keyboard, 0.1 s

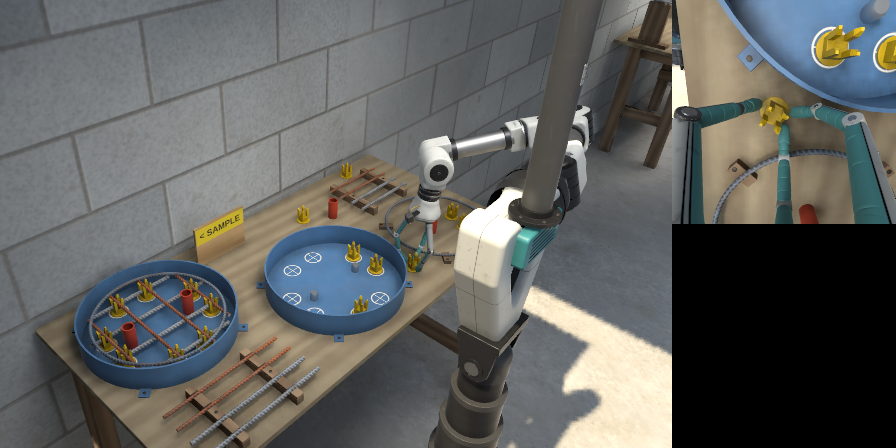R 246 1053 1339, -11 99 -5, -37 0 93, 33, tips 0 -38 200, 14 8 199, -13 8 199. Base. Camera 1073, 2 57 82, 100 -4 0

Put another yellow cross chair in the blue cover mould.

> x1
